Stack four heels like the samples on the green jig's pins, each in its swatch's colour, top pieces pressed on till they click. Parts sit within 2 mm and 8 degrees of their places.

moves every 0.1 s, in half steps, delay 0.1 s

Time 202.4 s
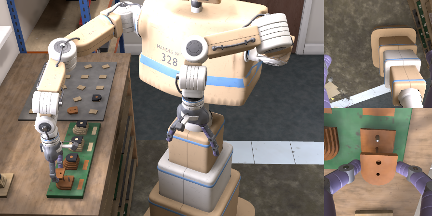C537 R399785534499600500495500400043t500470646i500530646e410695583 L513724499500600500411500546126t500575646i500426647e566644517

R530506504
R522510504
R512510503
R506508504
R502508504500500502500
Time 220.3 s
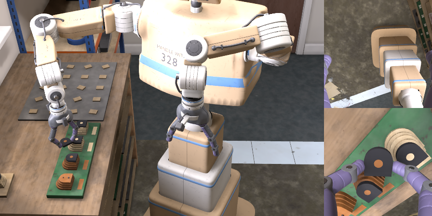C537 R399784574500600500579499562034t500475646i500525647e388690621 L513724499500600500411500546126t500575646i500426647e566644517

R538496397498420502500e546488394
R549496398498422502500
R551496402498428502500
R548498414500448500500
R539496431498472500500
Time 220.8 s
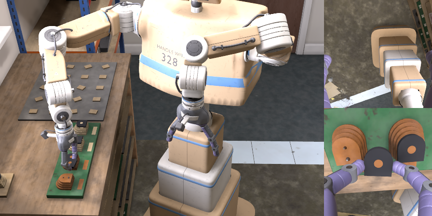C537 R409784544500600500514500599034t500475646i500525647e401689593 L513724499500600500411500546126t500575646i500426647e566644517

R530496450498486500500
R520498470
R511498487
hold
hold
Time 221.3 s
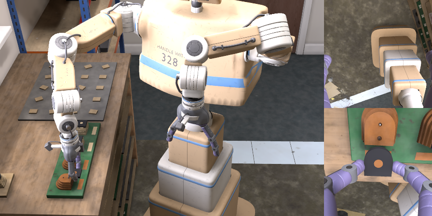C537 R415784534500600500505500600034t500475646i500525647e411690582 L513724499500600500411500546126t500575646i500426647e566644517

hold
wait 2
R500496506
hold
hold
R502498502
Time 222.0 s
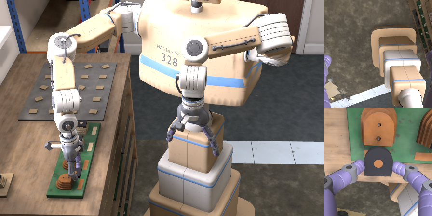C537 R415784534500600500505500600034t500475646i500525647e410689583 L513724499500600500411500546126t500575646i500426647e566644517

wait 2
R492498505
R480500503
R468502504
R464504503
R470506502
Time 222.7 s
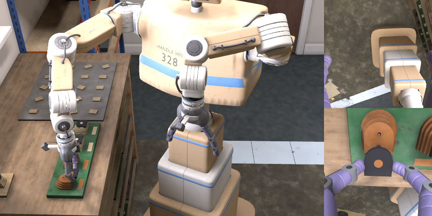C537 R411785534500600500505500600034t500475646i500525647e410690583 L513724499500600500411500546126t500575646i500426647e566644517

R480508503
R492508503500500502500
R500508502
R502508504
R502506504
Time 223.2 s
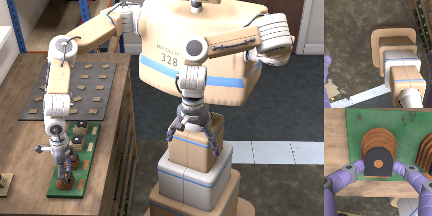C537 R406788534500600500505500600034t500475646i500525647e411692583 L513724499500600500411500546126t500575646i500426647e566644517

R502502504
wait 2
Rt500503499i500495499
R502496502t500501500i500500501
Rt500498500i500502500
R502496504t500496500i500504500
R498486504t500496500
R494476504t500505500i500494500
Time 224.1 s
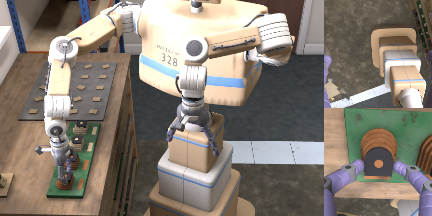C537 R406789535500600500505500600039t500473646i500528647e411693583 L513724499500600500411500546126t500575646i500426647e566644517

R494476504t500505500i500494500
R498486504t500505500
R502490502t500505500i500494500
Rt500505500i500494500
R504494502t500505500i500494500
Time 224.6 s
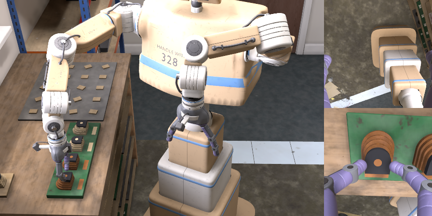C537 R404785535500600500505500600029t500477646i500523647e410690583 L513724499500600500411500546126t500575646i500426647e566644517

R502494504t500505500i500494500
Rt500505500i500494500
Rt500505500i500494500
Rt500505500i500494500
Rt500505500i500494500
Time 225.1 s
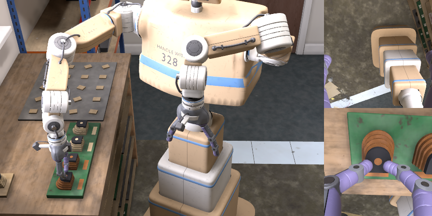C537 R404785535500600500505500600012t500485646i500514647e409690584 L513724499500600500411500546126t500575646i500426647e566644517

Rt500505500i500494500
R502498502t500505500i500494500
R502500502t500505500i500495500
R502502504t500508497i500488495
R502504504t500522487i500468479
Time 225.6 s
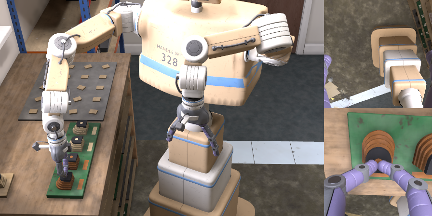C537 R404785535500600500505500600000t500492646i500507647e410690583 L513724499500600500411500546126t500575646i500426647e566644517

R502504504t500526484i500463473
R504506502t500520488i500470480
R504510502t500530480i500457466
R502516502t500535474i500452456
R502522502
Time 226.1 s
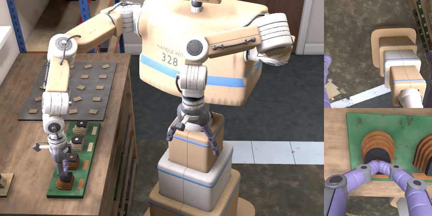C537 R404786535499600500505500600000t500495645i500505646e410691583 L514724499500600500411500546126t500575646i500426647e565644517

R502524504t500533476i500453458
R502526502t500533475i500452457
R502528502i500452456
hold
hold
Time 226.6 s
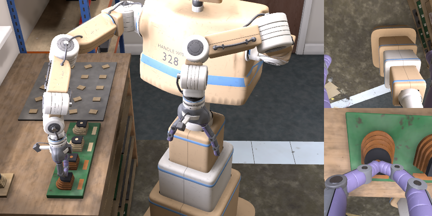C537 R404786535499600500506500600000t500496644i500505646e411692582 L514724500500600500411500546126t500575646i500426647e565644517

R502516504t500528480i500456464
R502506504t500508493i500478486
R502498502t500483501i500511500
R502494502t500474502i500524501
R502490502t500477503i500524502
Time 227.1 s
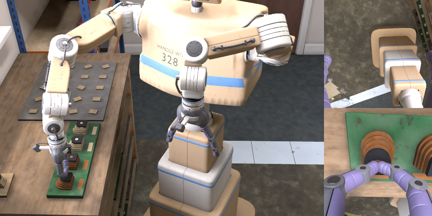C537 R404786535500600501505499600000t500493643i500505644e410691583 L513724499500600500411500546126t500575646i500426647e565644517

R504490504t500483502
R504492504t500495501
R502494504t500499500
hold
hold
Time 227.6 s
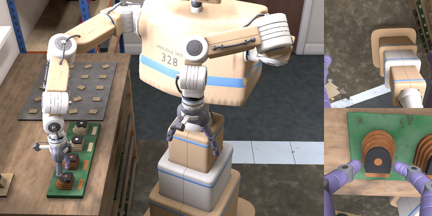C537 R404785535500600500505500600043t500469646i500529646e410691583 L513724499500600500411500546126t500575646i500426647e566644517

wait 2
R502500504
R502502504
R502506504
R504508502t500505500i500496500
R504510502
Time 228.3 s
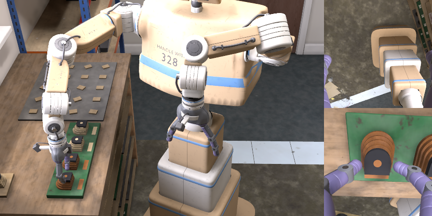C537 R404787535500600500505500600043t500470646i500529646e410691583 L513724499500600500411500546126t500575646i500426647e566644517

R502510504t500505500i500496500
R502506504t500505500i500496500
Rt500503499i500496499
Rt500503499i500495499
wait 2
R502496504i500496499
R502494504
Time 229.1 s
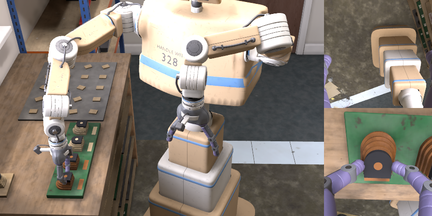C537 R404789535500600500505500600035t500474646i500526646e410693583 L513724499500600500411500546126t500575646i500426647e566644517

R502492504
R502490504
R502488504
hold
Rt500504499
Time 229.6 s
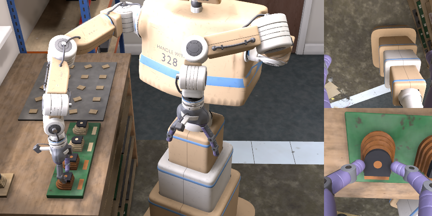C537 R404787535500600500505500600034t500474646i500524646e410692583 L513724499500600500411500546126t500575646i500426647e566644517

Rt500504499i500497500
R502498502
hold
Ri500497499
hold
R502496504t500501500i500499500
R502490504t500499500i500501500
R502476504t500497500i500504500
R508458505t500494500i500506500
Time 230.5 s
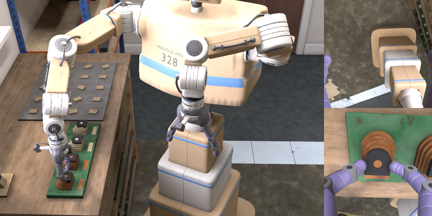C537 R404787535500600500505500600031t500476646i500523646e410691583 L513724499500600500411500546126t500575646i500426647e566644517

R535442513t500494500i500506500
R564436525
R585442536e493454513
R593458539i500502500e498460506
R581472532
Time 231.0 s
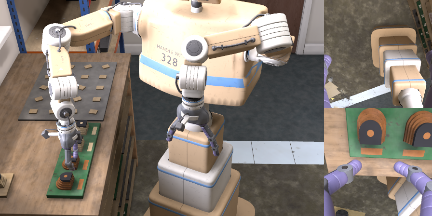C537 R413775538499600499505501600044t500469646i500530646e406682588 L513724499500600500411500546126t500575646i500426647e566644517

R554480522
R529490512
R510496505
Rt500499500
hold
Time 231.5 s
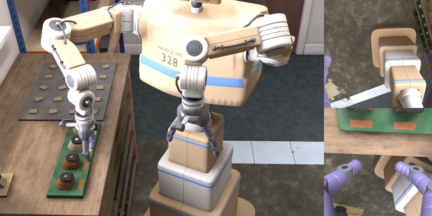C537 R427769543499600500505500600045t500469646i500531646e406678588 L513724499500600500411500546126t500575646i500426647e565644517

hold
hold
hold
hold
hold
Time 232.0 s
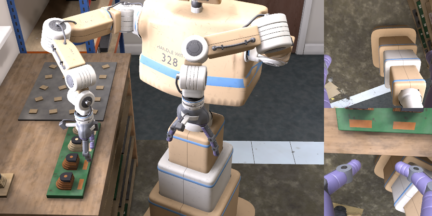C537 R427770544499600500505500600046t500468646i500531646e406678588 L513724499500600500411500546126t500575646i500426647e566644517

hold
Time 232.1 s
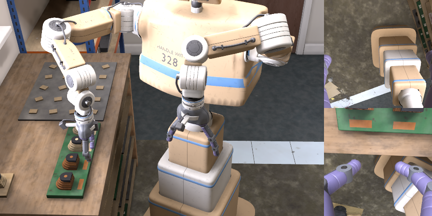C537 R427770544499600500505500600046t500468646i500531646e406678588 L513724499500600500411500546126t500575646i500426647e566644517

hold
hold
hold
hold
hold
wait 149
done
